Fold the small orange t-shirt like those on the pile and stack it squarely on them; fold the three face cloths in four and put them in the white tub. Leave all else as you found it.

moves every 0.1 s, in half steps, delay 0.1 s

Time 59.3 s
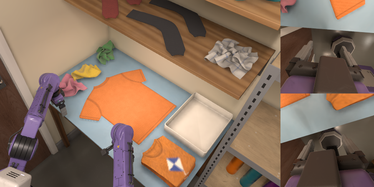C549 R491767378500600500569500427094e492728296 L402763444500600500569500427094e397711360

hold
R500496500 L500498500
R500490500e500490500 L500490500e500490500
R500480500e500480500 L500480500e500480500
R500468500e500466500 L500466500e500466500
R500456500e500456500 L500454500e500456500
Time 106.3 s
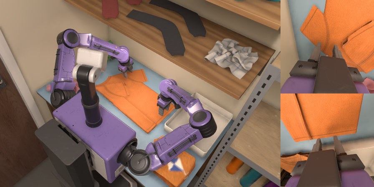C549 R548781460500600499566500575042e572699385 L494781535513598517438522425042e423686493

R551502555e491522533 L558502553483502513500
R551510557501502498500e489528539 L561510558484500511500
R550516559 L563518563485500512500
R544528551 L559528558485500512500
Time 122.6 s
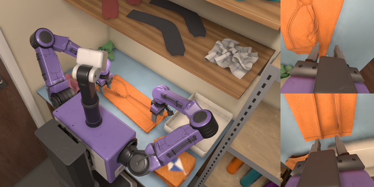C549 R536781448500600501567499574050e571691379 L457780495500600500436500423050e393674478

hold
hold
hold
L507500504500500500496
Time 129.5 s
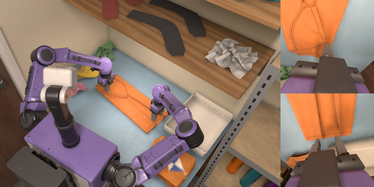C549 R536781448500600500567500574050e557698371 L460782497500600499436500423000e396686462

hold
hold
hold
hold
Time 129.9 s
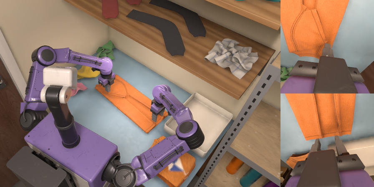C549 R537781447500600500568500574050e557698371 L461782496500600500436500424000e396686462

L499500502502496501500
R499500502497500501494 L499498504504492501500
R499500504497500503500 L499498510506484502500
R498500506494500506494 L497496516508476503500
R496500505493500508500 L495496521512468502500
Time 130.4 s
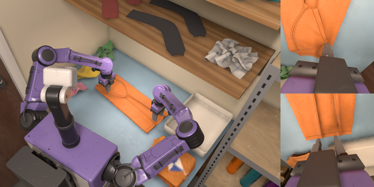C549 R537781448499600499568501574038e557698372 L461782497499600502440501420000e398685461

R496502507491500509495 L496496524516462503500
R496502507491500509500 L496496526516458503500
R495502509491500509494 L495496528517456506500
R496502507491500509500 L494496530515456505500
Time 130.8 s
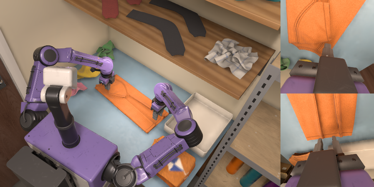C549 R536781449494600494567508573027e556699375 L460782501497600509457506410000e402682459

R493502508488502511494 L494496530517456506500
R494504506488502511500 L495496528518456504500
R495504509488502511495 L495498528518456504500
R493504508491500509500 L497498528518456504500
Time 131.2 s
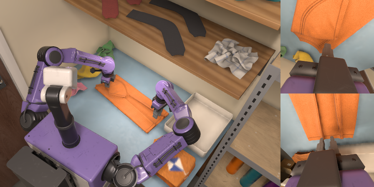C549 R535781450488599488567517572016e554701378 L459781506491598516479514403000e408680456

R493504508491500509494 L497498528517456506500
R494504506491500509500 L494498530517456506500
R494506506491500509497 L494498530516456503500e540508488
R496506507491500509500 L494498530516456503500e539512492
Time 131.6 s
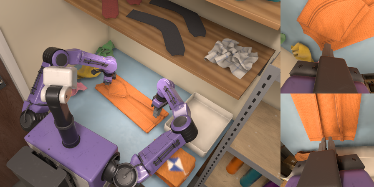C549 R534782451483597482566524571005e553704382 L458781510484596522502522403000e416681453

R493506508490502511495 L494500530518456504500e540514492
R493506508491502509500 L496500530518456504500
R494508506491500508500 L496500530520456504500
R491508508494500506500 L496504532520458503500
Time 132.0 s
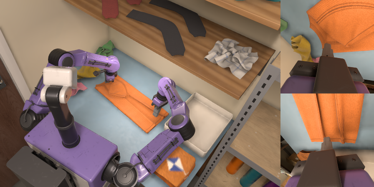C549 R533783452478595478565531569000e551706385 L458781515476594525525531408000e422683452

R491510508 L495508534525460502500
R491512509 L494512536527460501500
R489516509 L494518536528462499500
R491520508 L495524534528462499500
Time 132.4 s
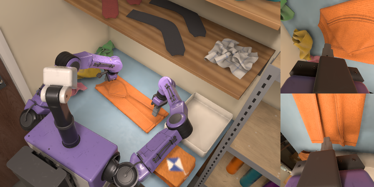C549 R532785454476594475564534568000e550708388 L457782520469590531544542421000e429687451

R492524506 L496532530528464499500
R494528504 L497536520523468499500
R497530503 L500538513519476500500
R497528501 L500534506
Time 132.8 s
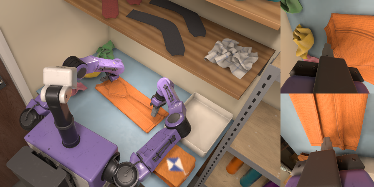C549 R531788455476594475565535568000e549710389 L456787525462585536558552437000e435693450

R500522500 L499530502506492500500
R500514500
R500508500
L500504500
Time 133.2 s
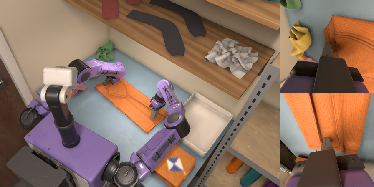C549 R531792455476594475564534568000e549712390 L456792525461584537561554442000e437696450

hold
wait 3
L498500499
hold
R498502499 L497502501
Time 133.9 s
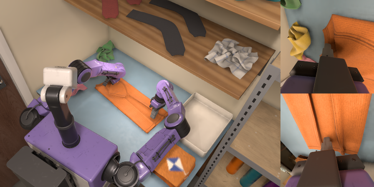C549 R531792455476594475565534568000e549712390 L456792525461584537561554442000e437696450

hold
hold
L499502502
L497504501
hold
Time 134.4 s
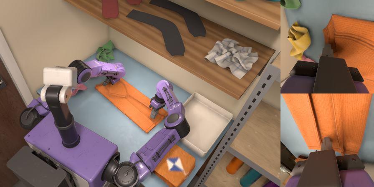C549 R530793455476594475565534568000e549712390 L456793525461584537561554442000e437697450

R500502500 L497504501
hold
hold
L500502500
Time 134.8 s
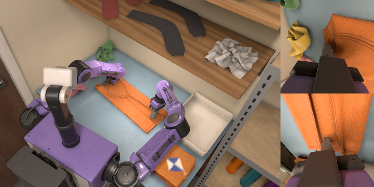C549 R530793455476594475565534568000e549712390 L456793526461584537561554442000e437697450

hold
R501502498
L497502501
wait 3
R497500501 L500502500
R496502499500502500500 L501502503500502500500
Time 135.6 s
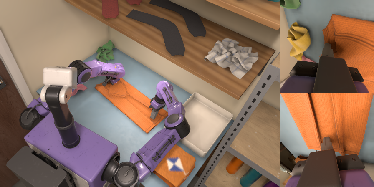C549 R531793454476594475565534568000e549712390 L455793526461584538561554442000e437697450

R493502496500504500500 L504504506500504500500
R491502491500508500500 L509504509500508500500
R485500487500510500500 L516504516500512500500
R482498484498514499500 L521502520500514500500
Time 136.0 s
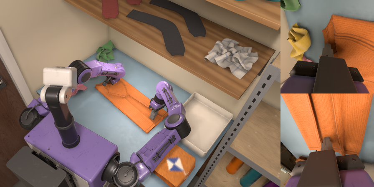C549 R529793453475594476567534566000e550711389 L456793527462584539559555440000e437698451

R479498480498518499500 L526504523500518500500
R478496478500520500500 L528504522500520500500
R476496477500520500500 L530504523500520500500
R473494478500520500500 L531504521500520500500
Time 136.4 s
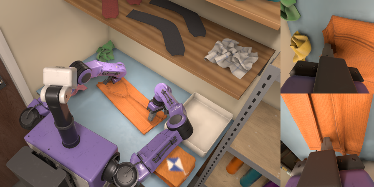C549 R526793450474594479573534559000e551708385 L460793530465584542552555435000e437700452

R473496478500520500500 L533504522501520498500
R472498478500520500500 L535504520499522497500
R472502478500520500500 L536504518498522499500
R472502478500520500500 L535506516498522499500
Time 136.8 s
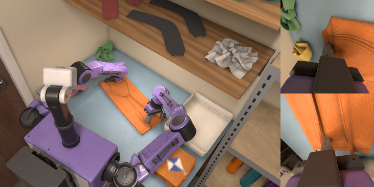C549 R522792446472594482579534551000e553705382 L465793533470584546545554429000e437702453

R471500480499520502500 L535506516500522500500
R471498480499520502500 L537506515501520498500
R473494480500520500500 L538506513501520498500
R475494481500518500500 L536506512501520498500
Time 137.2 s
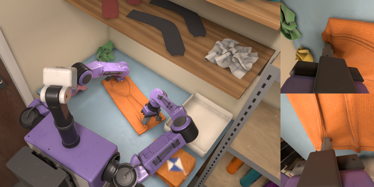C549 R517792443470594485584534542000e554702379 L471793536476584549537555425000e438704454

R477496486500516500500 L532506511500518500500
R482498490499514502500 L525506508500514500500
R488498492 L517508506498510499500
L512508502
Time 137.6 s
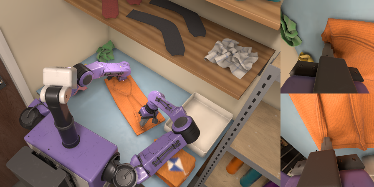C549 R514791441468594488587534535000e554700378 L475793537479584551531555422000e438706454

R497500497498502499500
hold
hold
hold
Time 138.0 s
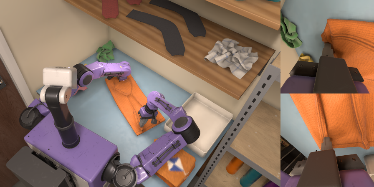C549 R513791440468594488588534534000e554699378 L475793537480584551530555422000e438706454

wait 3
R503500505
R504502508
R508502513
R513504519
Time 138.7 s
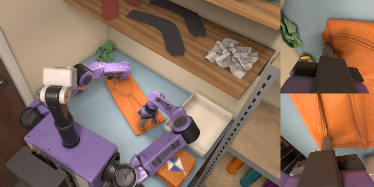C549 R514791441468594488588534534000e554700378 L475793537480584551530555422000e438706454

R517502525
R521502530
R525502534
R528502537
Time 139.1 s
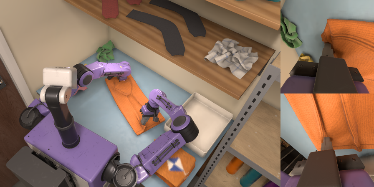C549 R517792445468594487588534534000e553701380 L475793537480584551530555422000e438706454

R526502536
R523502533
R515504524
R508506513
